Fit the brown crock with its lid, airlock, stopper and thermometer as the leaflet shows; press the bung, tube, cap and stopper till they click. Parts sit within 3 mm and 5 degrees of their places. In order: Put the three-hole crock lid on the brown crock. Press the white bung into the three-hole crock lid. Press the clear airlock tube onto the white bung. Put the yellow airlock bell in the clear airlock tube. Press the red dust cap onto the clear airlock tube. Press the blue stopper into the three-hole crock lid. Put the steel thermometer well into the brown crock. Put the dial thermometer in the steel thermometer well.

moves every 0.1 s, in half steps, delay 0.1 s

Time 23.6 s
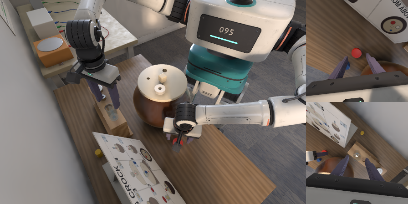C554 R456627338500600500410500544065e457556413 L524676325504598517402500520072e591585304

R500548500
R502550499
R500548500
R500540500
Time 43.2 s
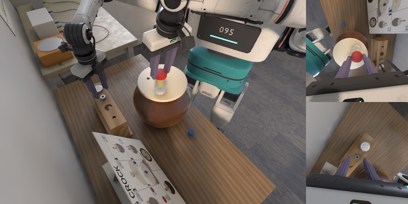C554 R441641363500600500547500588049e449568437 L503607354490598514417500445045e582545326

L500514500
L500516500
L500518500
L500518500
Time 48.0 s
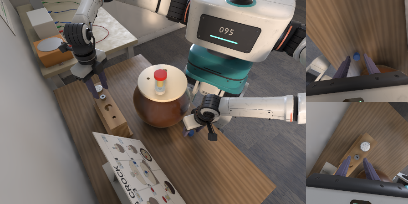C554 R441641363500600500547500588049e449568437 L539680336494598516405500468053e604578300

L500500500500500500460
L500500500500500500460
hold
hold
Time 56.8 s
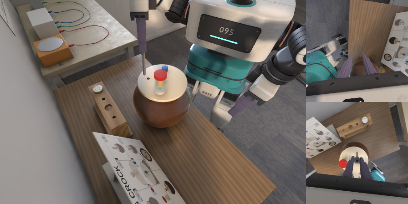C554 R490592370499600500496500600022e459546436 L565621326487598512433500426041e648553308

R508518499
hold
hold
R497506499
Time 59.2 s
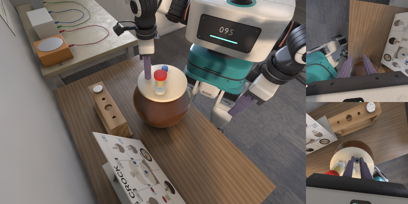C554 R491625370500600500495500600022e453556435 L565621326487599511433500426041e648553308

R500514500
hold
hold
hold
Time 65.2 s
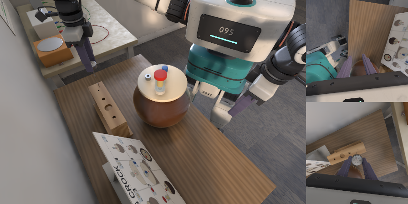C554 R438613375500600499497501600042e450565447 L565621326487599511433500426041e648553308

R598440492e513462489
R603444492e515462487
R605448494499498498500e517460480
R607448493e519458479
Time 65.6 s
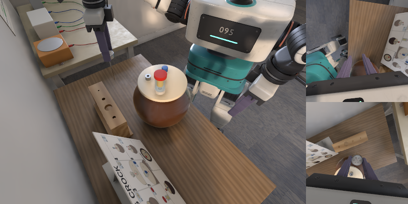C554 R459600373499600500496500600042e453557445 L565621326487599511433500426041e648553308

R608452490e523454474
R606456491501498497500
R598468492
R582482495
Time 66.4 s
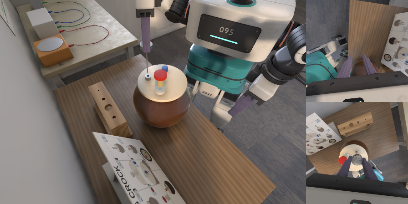C554 R492591371500600500494500600042e460544436 L565621326487599511433500426041e648553308

hold
hold
R498506501
R498510501
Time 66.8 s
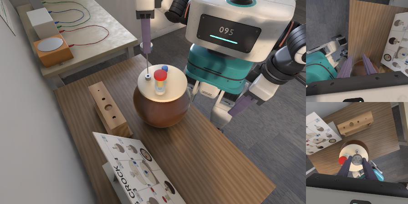C554 R492591370500600500494500600042e460544436 L565621326487599511433500426041e648553308

R500512500
R502512499
R500512500
R500512500
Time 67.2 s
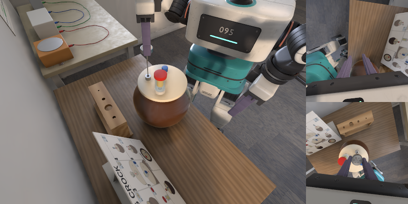C554 R492594370500600500494500600042e459545436 L565621326487599511433500426041e648553308

hold
hold
hold
R500514500
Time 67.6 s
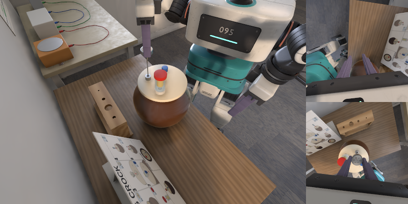C554 R492595370500600500494500600042e459545436 L565621326487599511433500426041e648553308

R500528500
R499540498
R499546498
R500550500e493512504
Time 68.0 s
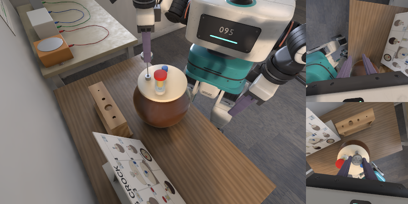C554 R492602370500600500495500600042e458547436 L565621326487599511433500426041e648553308

R500552500
R500550500
R500550500
R497550499
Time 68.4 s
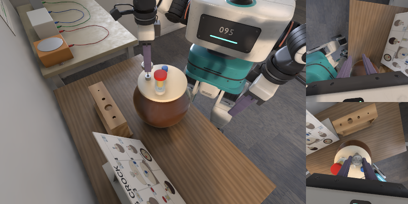C554 R492614371500600500495500600042e456551436 L565621326487599511433500426041e648553308

R498546501
R500536500
R500526500500500500516
R500514500
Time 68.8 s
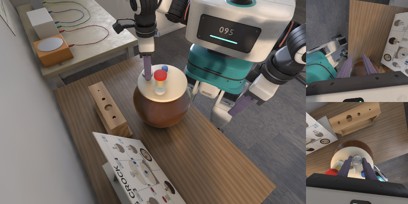C554 R492623370500600500494500600042e454554436 L565621326487599511433500426041e648553308

hold
hold
R500500500
hold
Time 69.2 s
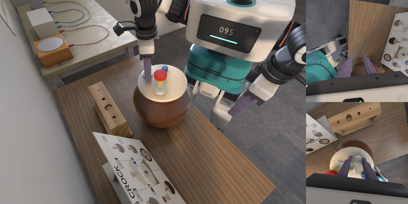C554 R492624370500600500494500600042e453555435 L565621326487599511433500426041e648553308

hold
hold
hold
hold
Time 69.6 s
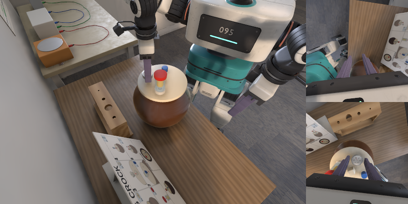C554 R492624370500600500494500600058e453555435 L565621326487599511433500426041e648553308

R497478497
R489456493
R460452475e508486498
R430462453e505492488
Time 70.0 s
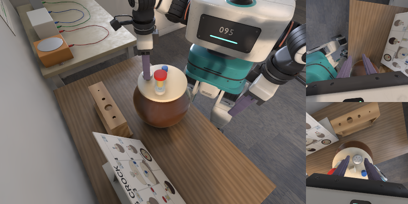C554 R490618369500600500494500600058e454554436 L565621326487599511433500426041e648553308

R409476439e500500475
R404486436499500503500
R420492448
R443498461
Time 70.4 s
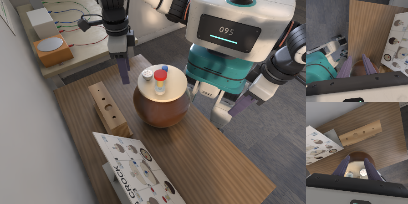C554 R470613357500600500494500600058e455553431 L565621326487599511433500426041e648553308

R469500481
R489500493
hold
hold
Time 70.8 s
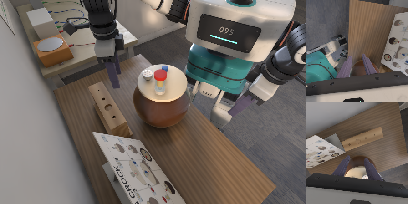C554 R465612353500600500494500600058e455554427 L565621326487599511433500426041e648553308

hold
hold
hold
hold
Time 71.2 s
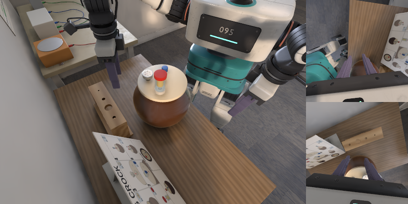C554 R465612353499600499494501600058e455554427 L565621326487599511433500426041e648553308

hold
hold
hold
hold
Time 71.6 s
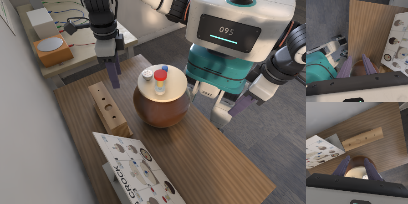C554 R465612353499600499494501600058e455554427 L565621326487599511433500426041e648553308

hold
hold
hold
hold
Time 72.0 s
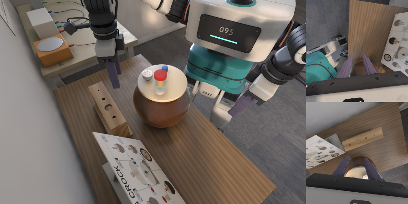C554 R465612353499600499494501600058e455554427 L565621326487599511433500426041e648553308

done
